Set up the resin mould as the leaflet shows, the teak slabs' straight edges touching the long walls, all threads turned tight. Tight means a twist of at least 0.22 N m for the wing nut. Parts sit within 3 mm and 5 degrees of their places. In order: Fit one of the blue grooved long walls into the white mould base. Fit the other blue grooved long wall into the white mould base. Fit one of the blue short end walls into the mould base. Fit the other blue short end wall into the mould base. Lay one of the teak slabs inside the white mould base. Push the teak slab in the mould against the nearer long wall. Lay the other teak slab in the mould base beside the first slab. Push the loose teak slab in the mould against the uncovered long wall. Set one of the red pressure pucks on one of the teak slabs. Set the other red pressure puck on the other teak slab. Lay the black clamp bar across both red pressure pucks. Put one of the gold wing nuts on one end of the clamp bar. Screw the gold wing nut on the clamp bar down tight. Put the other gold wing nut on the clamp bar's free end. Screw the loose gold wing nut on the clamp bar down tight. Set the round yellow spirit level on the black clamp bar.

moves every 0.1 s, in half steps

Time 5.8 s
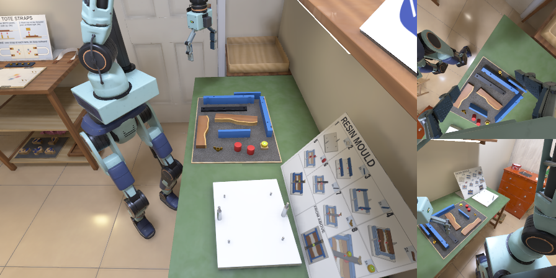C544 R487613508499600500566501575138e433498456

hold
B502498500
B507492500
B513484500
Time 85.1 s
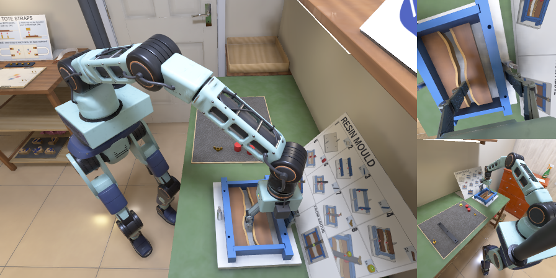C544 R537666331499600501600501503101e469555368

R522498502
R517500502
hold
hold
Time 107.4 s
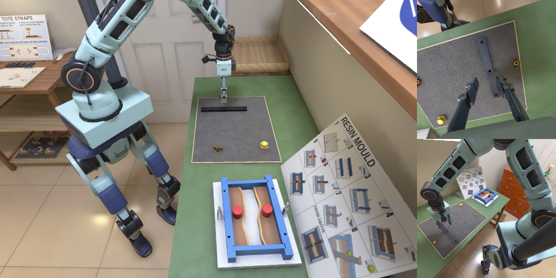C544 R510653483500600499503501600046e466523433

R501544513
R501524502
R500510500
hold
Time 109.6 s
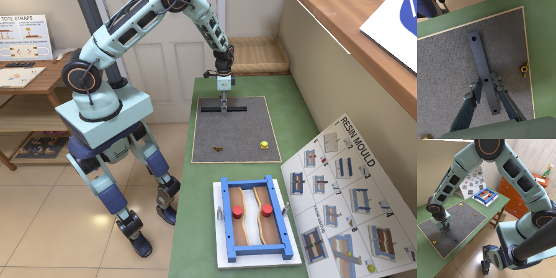C544 R511670484500600500503500600025e473535439

hold
hold
R500474500
R499446498e485470481
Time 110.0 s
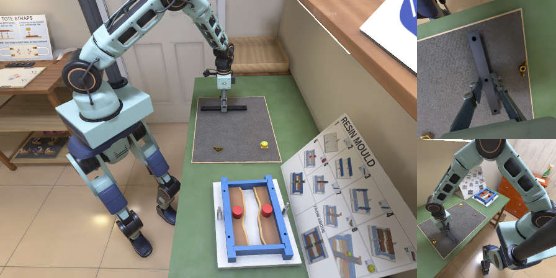C544 R511667484500600500503500600025e472533439

R500414496e475454471
R501400490
R503406464
R507424434
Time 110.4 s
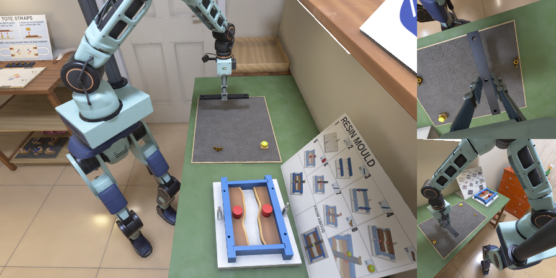C544 R511647479501600500503500600025e465522431

R510452407
R510480394
R510496391498498501500
R511498388
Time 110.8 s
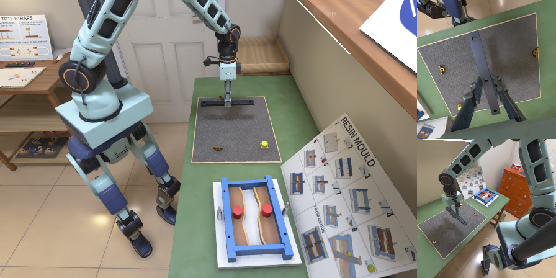C544 R514643456500600500502500600025e460516418

R511498388
R511500388
R511500388498498501500
R513498388
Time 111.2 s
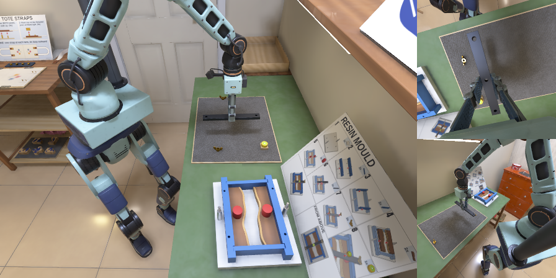C544 R516643432500600500501500600025e457514406

R511498388
R510500387e488504441
R509500389500498500500
R511498388
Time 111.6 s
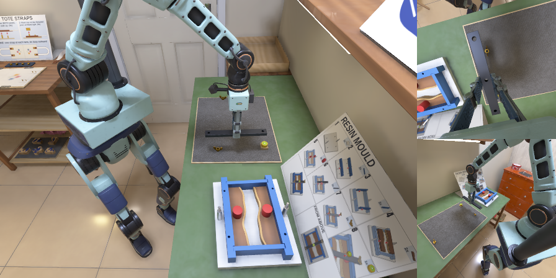C544 R519643408500600501500499600025e454515394

R510500387
R511500388
R510498387497498499500
R509498389
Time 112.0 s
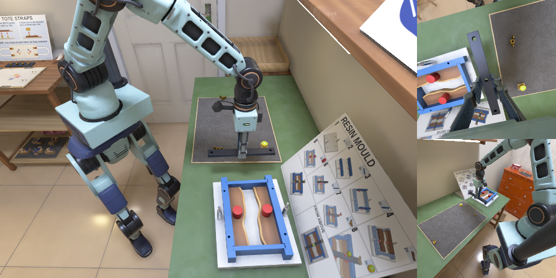C544 R521643383500600500499500600025e452518383

R510498391
R509500389498500501500
R510500387498498501500
R510500391
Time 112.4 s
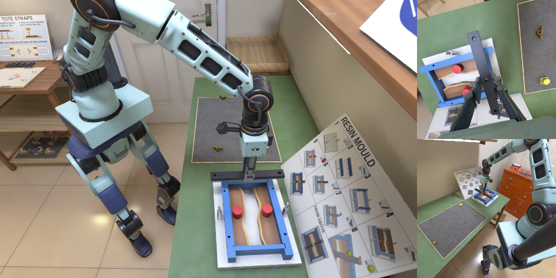C544 R524643359499600500498500600025e451524373

R510498394
R508500399
R506506428
R504510459
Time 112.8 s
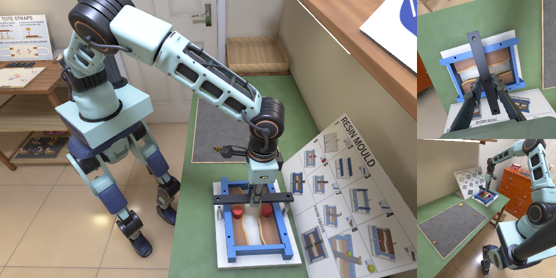C544 R525644341500600501498499600025e452531364

R503506485
hold
R500500500
R500500500500498500500
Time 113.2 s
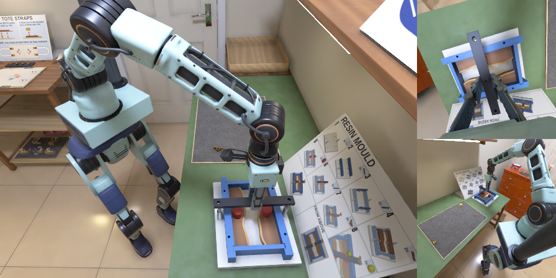C544 R526645340500600500498500600025e452533364

hold
hold
R501498502
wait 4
R500500500
R501504502
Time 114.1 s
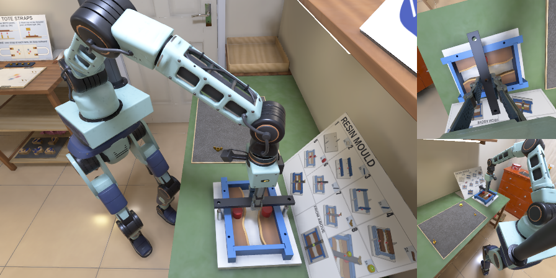C544 R526645340500600500497500600025e452533364

R501506502
R501506502
R500506500
R500508500
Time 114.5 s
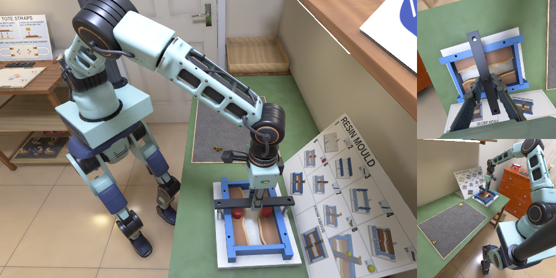C544 R526647340500600500497500600025e453534363

R500510500
R500510500
R500510500
R500510500
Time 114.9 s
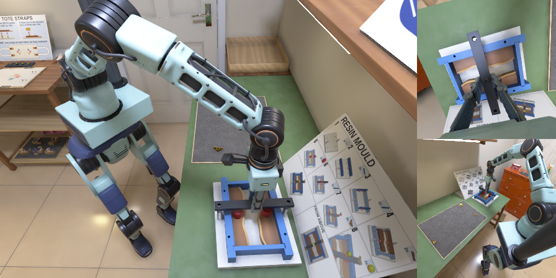C544 R526649340500600500497500600025e453535363

R500510500
R500510500
R500510500502502499500
R498510501
